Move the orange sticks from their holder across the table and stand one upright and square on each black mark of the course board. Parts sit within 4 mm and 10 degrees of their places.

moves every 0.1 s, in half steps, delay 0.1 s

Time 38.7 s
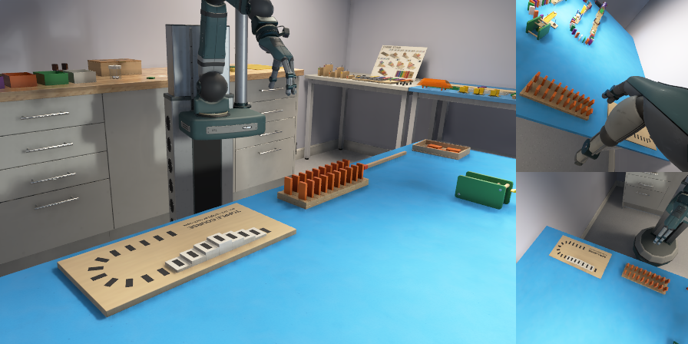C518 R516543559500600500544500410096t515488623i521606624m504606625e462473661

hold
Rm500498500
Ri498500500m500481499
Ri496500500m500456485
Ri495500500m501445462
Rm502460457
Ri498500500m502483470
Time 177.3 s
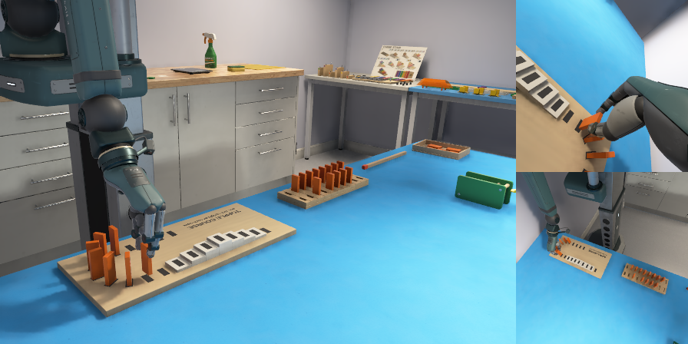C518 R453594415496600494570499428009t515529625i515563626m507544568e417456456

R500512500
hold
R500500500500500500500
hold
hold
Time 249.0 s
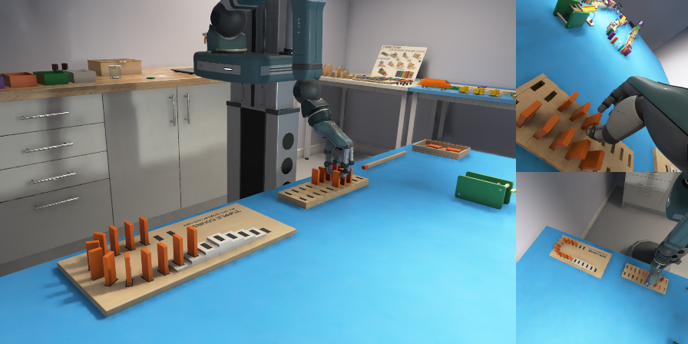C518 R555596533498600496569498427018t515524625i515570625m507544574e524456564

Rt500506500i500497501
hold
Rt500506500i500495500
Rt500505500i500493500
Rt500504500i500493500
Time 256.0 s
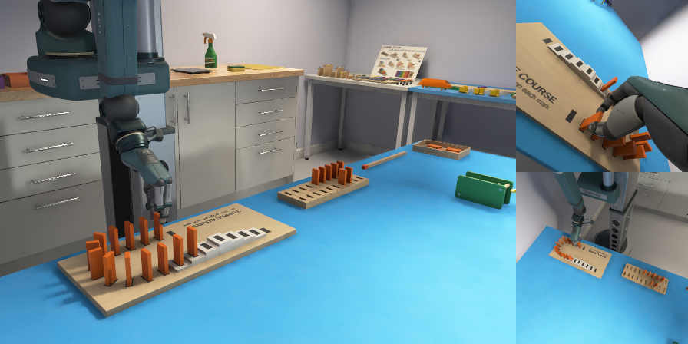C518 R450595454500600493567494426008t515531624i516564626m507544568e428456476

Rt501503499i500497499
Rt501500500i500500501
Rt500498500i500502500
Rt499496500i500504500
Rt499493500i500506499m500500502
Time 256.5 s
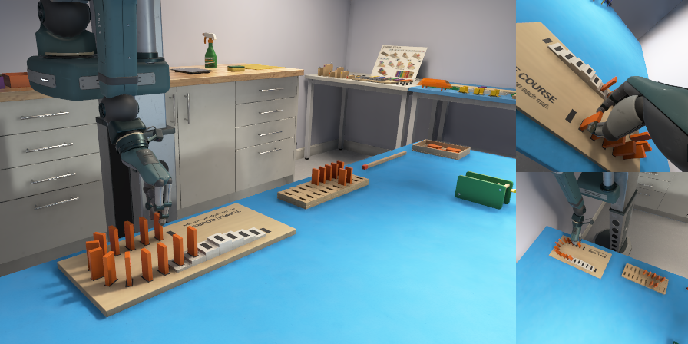C518 R450595454500600493567494426010t516529625i515566626m507544568e428456476

Rt500495500i500504499m500499503
Rm500499503
Rm499500504
R500492500i500499500
R500478500
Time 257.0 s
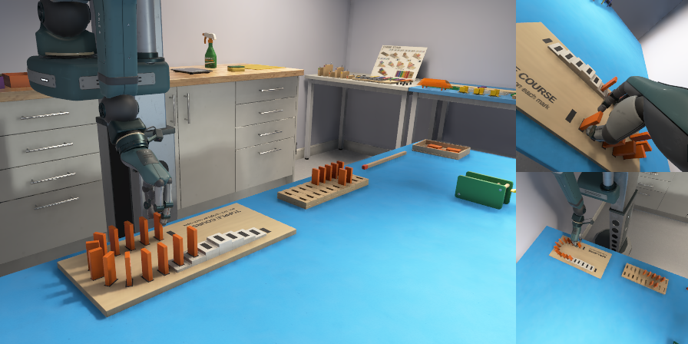C518 R450594454500600493567494426018t516524624i516570625m506543573e428455476

R498468501
R497468502501500502500
R494478501504500502500
R491490501505500504500
hold
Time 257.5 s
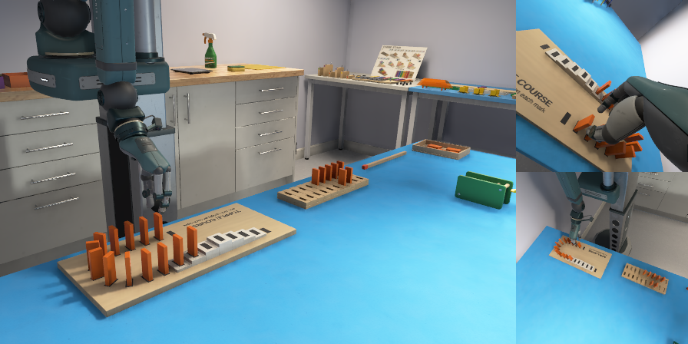C518 R449588454498600495567497426017t516524624i516569625m506543574e425448479

R497498499501500502500
hold
hold
hold
B498500499
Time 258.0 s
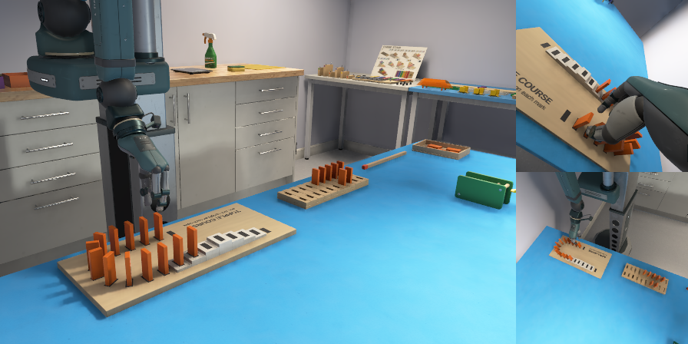C518 R448588454498600495567498426017t516524624i516569625m506543574e424448480

R501500502 B492500500
R501500502 B484500501
B474500502
B465500502
B458500502
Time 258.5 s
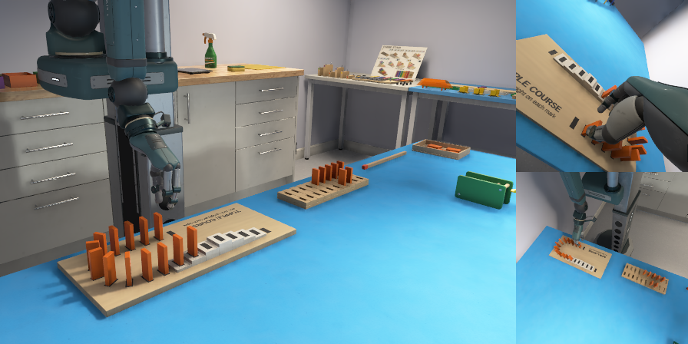C518 R458588463498600495567498426017t516524624i516569625m506543574e432448486

B451500503
B444500503
B439500503
B434500504
B431500504
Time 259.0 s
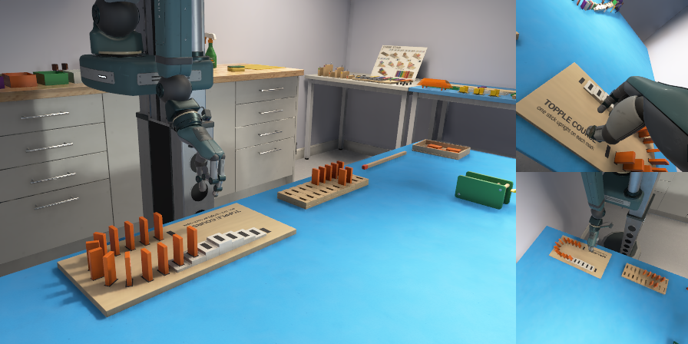C518 R479588482498600495568498427017t516524624i516569625m506543574e455448507

B428500504
B428500504
B428500504
B429499504
B431499504
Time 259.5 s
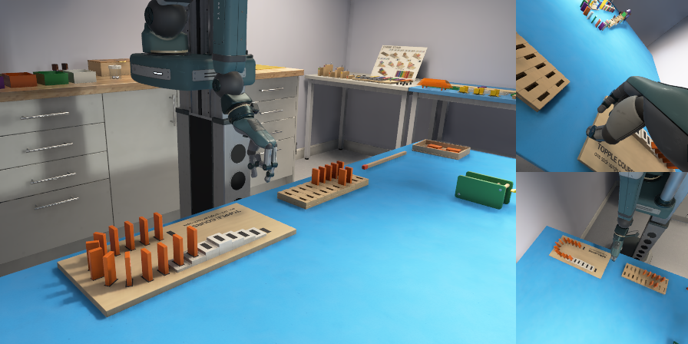C518 R509588508498600495569498428017t516524624i516569625m506543574e484448532

B435500502
B440500501
B445500502
B452500503
B459500502
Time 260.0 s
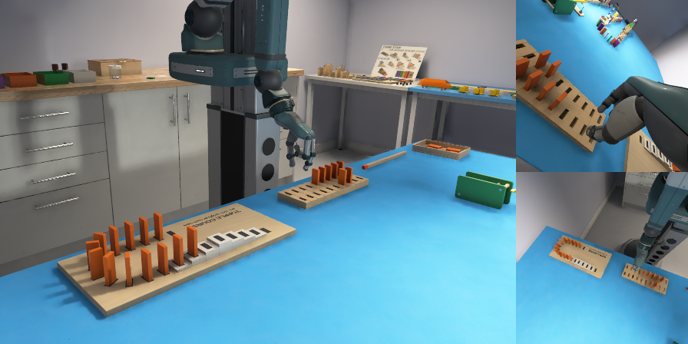C518 R532588530498600495570498428017t516524624i516569625m506543574e507448554

B468500502
B476500501
B485500501
hold
hold
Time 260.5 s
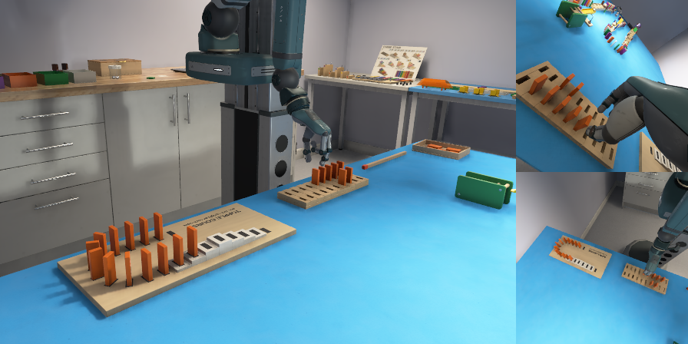C518 R541588538498600495570498429017t516524624i516569625m506543574e516448562

hold
hold
hold
hold
hold
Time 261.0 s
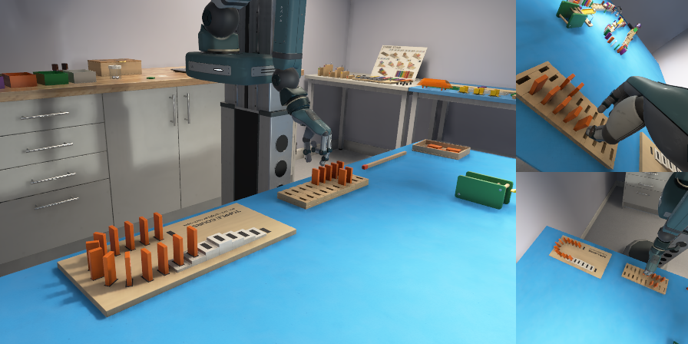C518 R540588537498600495570498429017t516524624i516569625m506543574e516448561

R503514501502502499500
R507530500503504498500
R504534500
R500528500
R498518501
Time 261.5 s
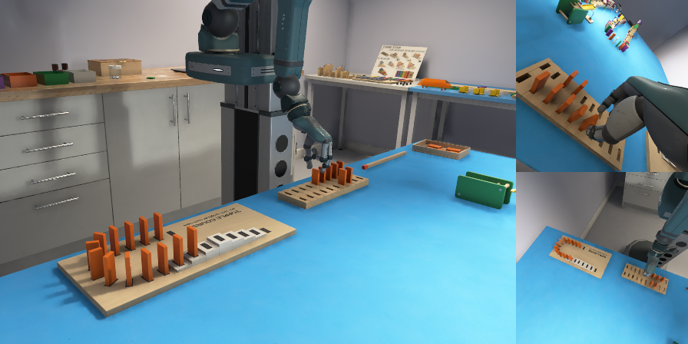C518 R541595537499600497569499427017t516524624i516569625m506543574e518454559

R500512500
hold
hold
Rt500505500i500495500
hold
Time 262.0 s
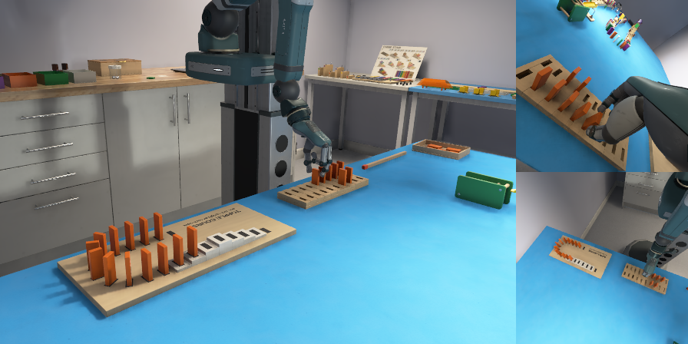C518 R541596537499600497569498427016t516525625i516568625m506543574e519455558

Rt500505500i500495500
Rt500505500i500495500
Rt499504500i500495500
Rt500501499i500498499
Rt500503498i500496498m500500498
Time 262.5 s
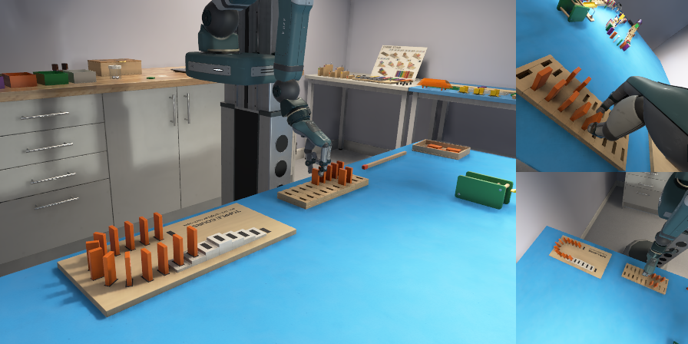C518 R541596537499600497569498427009t515529625i516563626m506543574e519455558

Rm500500497
Rt500506499i500495499m500500497
Rm500500497
hold
R500498500
R498486501
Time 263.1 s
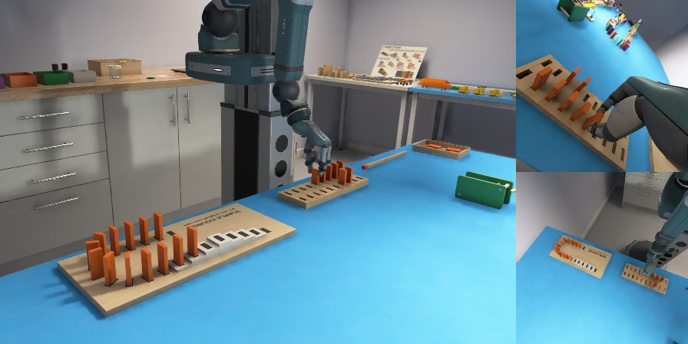C518 R541595537499600497569498427009t515530624i515563625m506544570e519455558

R498466501
R500436500
R499418503
R496430509
R492458514
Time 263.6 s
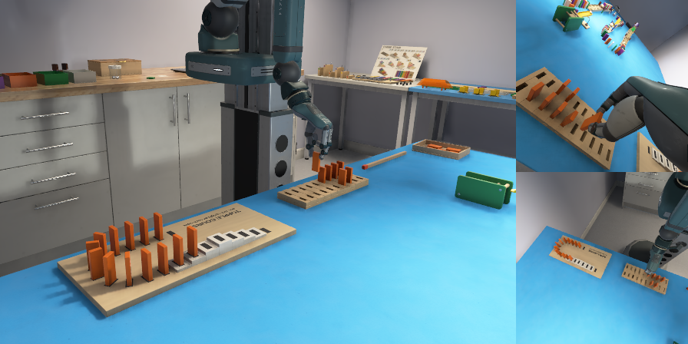C518 R541581538499600496569498427009t515530624i515563625m506544569e512441566

R494482510
hold
hold
hold
B502500500
B508500500
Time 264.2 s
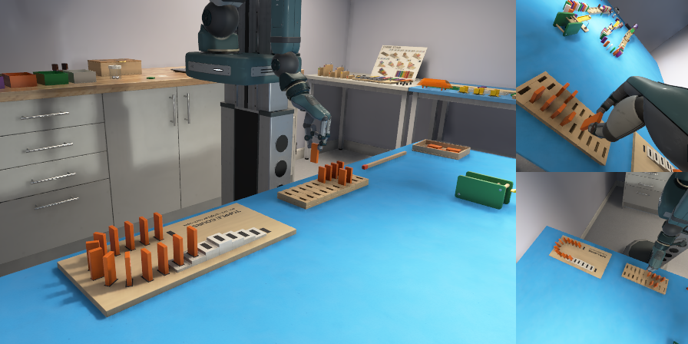C518 R540578539499600497569498428009t515530624i515563625m506544569e511439567

B517500500
R497500499 B526500500
B535500499
B543500499
B550500499
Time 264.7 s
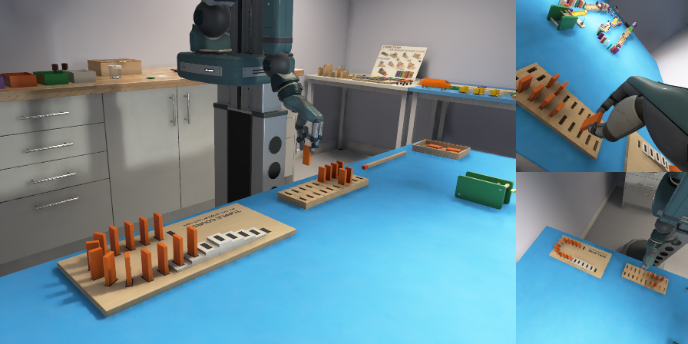C518 R529578529499600497569498427009t515530624i515563625m506544569e500439557

B557500499
B562500499
B566500499
B569500499
B572500499
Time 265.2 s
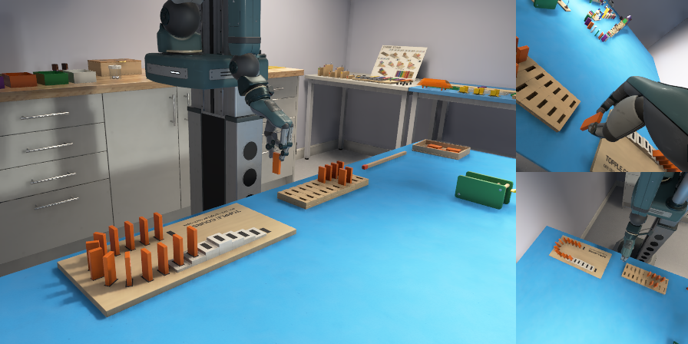C518 R505578506499600497569498427009t515530624i515563625m506544569e476439534

B572500499
B571500499
B570500499
B567500499
B563500499
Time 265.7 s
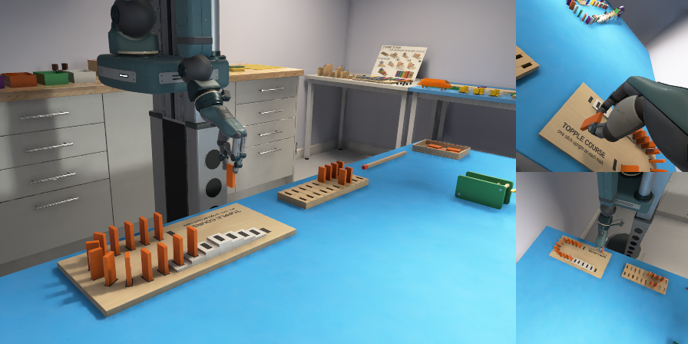C518 R480578483499600497568498427009t515530624i515563625m506544569e449439509

B558500500
B551500500
B544500500
B536500499
B528500499
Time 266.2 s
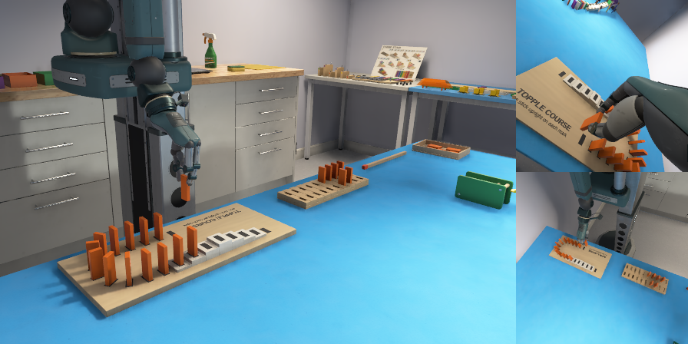C518 R460578464499600497568498427009t515530624i515563625m506544569e430439491

B519500500
B510500500
hold
hold
hold
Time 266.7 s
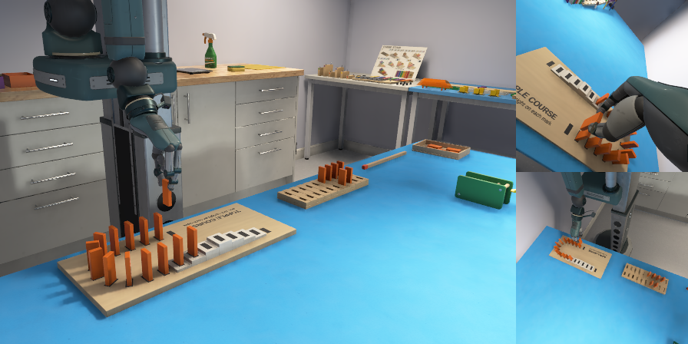C518 R455578459499600497568498427009t515530624i515563625m506544569e426439488

hold
R503518501499500498500
R509536504498498497500
R508556502
R503566501
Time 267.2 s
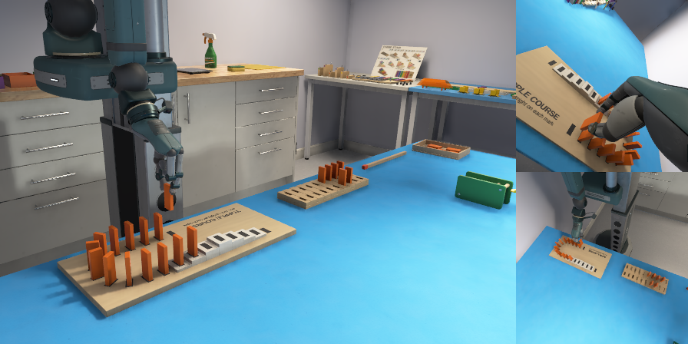C518 R456583459500600496569497427009t515530624i515563625m506544569e430445484

R500556500500500500500
R500538500
R500520500
R498510501
hold
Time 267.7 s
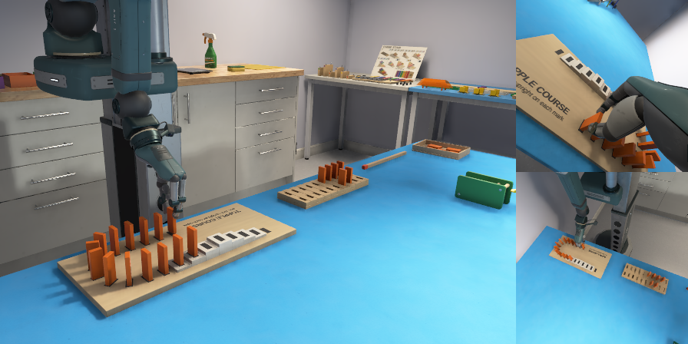C518 R456594459500600496569497427009t515530624i515563625m506544569e434455479

R500502500
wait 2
Rt501504499i500496499m500500499
Rt500501500i500499500
Rt500499500i500501500m500500501
Rt500497500i500503500m500500501
Rt500495500i500505500
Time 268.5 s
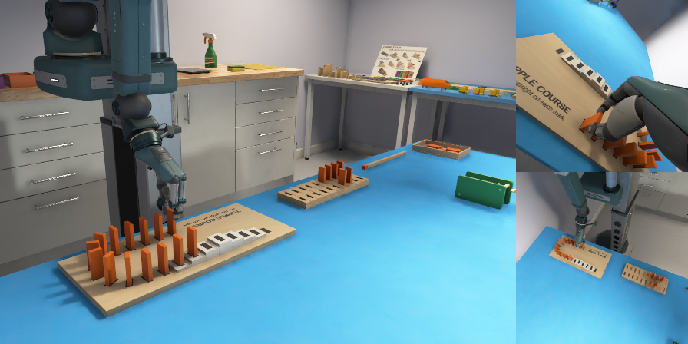C518 R456595460500600496569497427011t515528624i515564626m506544570e434455479

hold
Ri500503500m500500501
Rm500500502
R500496500m500500502
R500484500m500500502
R500472500m500500502
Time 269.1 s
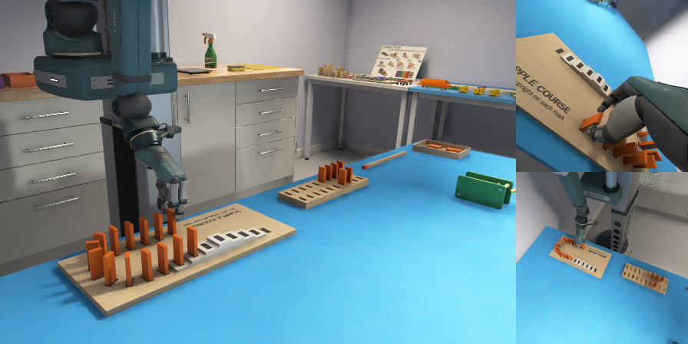C518 R456594459500600496569497427017t515524624i515569626m506544572e434453480

R498468497m500500502
R495472491499500503500
R492484486m500500501
R494494485499500503500
R496498489499500503500
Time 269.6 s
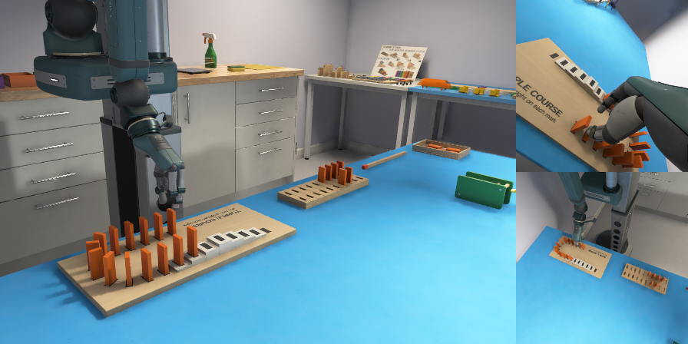C518 R455588457499600495569498427017t515524624i515569626m506543574e430448481

hold
hold
hold
B498500500
B493500500
B484500500
